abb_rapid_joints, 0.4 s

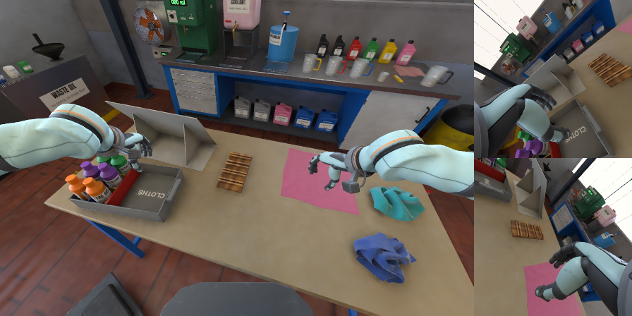R joints 43 83 -42 136 81 -73 69, 390 -225 1100, 0 0 -100, 93 37 0, 46, tips 12 10 105, 18 69 105, 3 69 105. L joints 58 83 -51 133 85 -87 93, 424 259 1133, 0 0 -100, -100 0 0, 46, tips 12 -10 104, 17 -69 105, 3 -68 106. Torso joints 366. Base. Head 0 45. Camera 90 5 1498, 69 0 -73, 0 -100 0
T_ROB_R: MoveAbsJ [43.3,82.5,-42.2,136.4,80.7,-73.3,68.6], vmax, fine, tool0;
T_ROB_R: g_MoveTo 46.5;
T_ROB_R: Set_thumb [12.4,9.9,104.7];
T_ROB_R: Set_index [17.6,68.6,105.2];
T_ROB_R: Set_middle [3.1,69.3,105.1];
T_ROB_L: MoveAbsJ [57.7,83.3,-50.6,132.7,84.9,-87.2,93.5], vmax, fine, tool0;
T_ROB_L: g_MoveTo 46.0;
T_ROB_L: Set_thumb [12.4,-10.2,104.4];
T_ROB_L: Set_index [17.2,-69.2,105.1];
T_ROB_L: Set_middle [3.1,-68.4,105.6];
Set_torso [366.2];
Set_base [0.0,0.0,0.0];
Set_head [0.1,45.0];

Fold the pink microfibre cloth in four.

T_ROB_R: MoveAbsJ [44.7,81.0,-43.0,136.6,80.8,-75.6,70.2], vmax, fine, tool0;
T_ROB_R: g_MoveTo 46.6;
T_ROB_R: Set_thumb [12.5,10.0,104.6];
T_ROB_R: Set_index [17.8,69.4,105.3];
T_ROB_R: Set_middle [3.1,69.8,105.1];
T_ROB_L: MoveAbsJ [56.4,84.5,-50.1,132.2,84.4,-85.0,91.7], vmax, fine, tool0;
T_ROB_L: g_MoveTo 46.2;
T_ROB_L: Set_thumb [12.2,-10.2,104.4];
T_ROB_L: Set_index [17.2,-69.1,105.1];
T_ROB_L: Set_middle [3.2,-68.3,105.6];
Set_base [-17.3,-73.8,-11.1];
